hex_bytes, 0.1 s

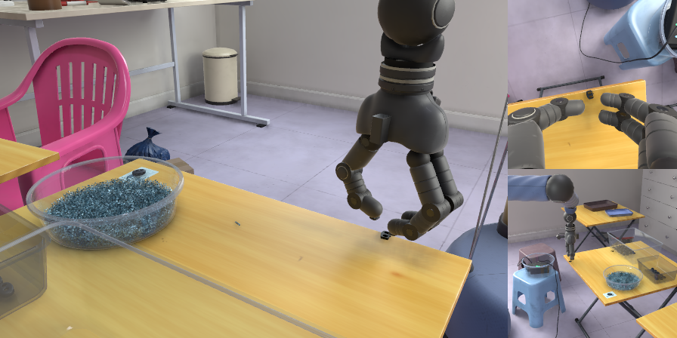R 172 301 501, 0 100 0, 65 0 -76, 22, tips 0 -23 158, 15 21 160, -15 21 160. Camera 877, 0 40 91, 100 1 0

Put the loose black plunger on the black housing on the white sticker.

8017F780A7FE80180EE2280080C8008008008008007F0801
